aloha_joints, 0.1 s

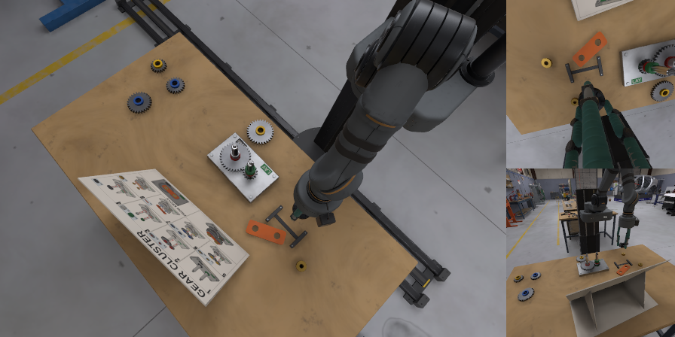R joints -8 -10 29 129 -6 25 -19, 492 115 159, 0 0 -100, 50 -86 0, 54. Torso joints 886. Base. Camera 722 123 953, -24 -22 -94, -74 67 3
[-0.145, -0.173, 0.508, 2.250, -0.105, 0.441, -0.327, 0.42, 0.886, 0.000, 0.000, 0.000]

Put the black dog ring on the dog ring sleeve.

[-0.043, -0.152, 0.462, 2.285, -0.122, 0.458, -0.442, 0.37, 0.886, 0.000, 0.000, 0.000]
